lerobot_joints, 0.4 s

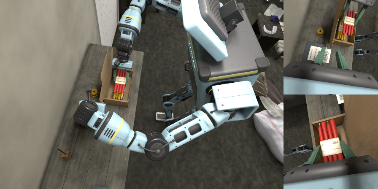R joints 119 30 -118 104 -79 34 -15, 481 -30 121, 9 52 -85, 99 -17 -1, 61. L joints 89 28 -52 67 93 -94 -66, 594 159 201, -9 -55 -83, -99 17 0, 35. Torso joints 458. Base. Camera 472 516 1022, -11 -44 -89, -99 4 10
{"right_j1.pos": 118.6, "right_j2.pos": 29.9, "right_j3.pos": -118.2, "right_j4.pos": 103.7, "right_j5.pos": -79.3, "right_j6.pos": 33.5, "right_j7.pos": -14.6, "right_grip.pos": 56, "left_j1.pos": 88.9, "left_j2.pos": 28.2, "left_j3.pos": -51.6, "left_j4.pos": 66.5, "left_j5.pos": 93.0, "left_j6.pos": -93.7, "left_j7.pos": -66.2, "left_grip.pos": 32, "t1.pos": 457.7, "forward.pos": 0.0, "left.pos": 0.0, "turn_left.pos": 0.0}

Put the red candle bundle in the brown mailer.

{"right_j1.pos": 117.5, "right_j2.pos": 29.4, "right_j3.pos": -118.6, "right_j4.pos": 102.8, "right_j5.pos": -80.4, "right_j6.pos": 32.8, "right_j7.pos": -14.8, "right_grip.pos": 48, "left_j1.pos": 88.9, "left_j2.pos": 28.2, "left_j3.pos": -51.6, "left_j4.pos": 66.5, "left_j5.pos": 93.0, "left_j6.pos": -93.7, "left_j7.pos": -66.2, "left_grip.pos": 32, "t1.pos": 457.8, "forward.pos": 0.0, "left.pos": -0.1, "turn_left.pos": 0.0}
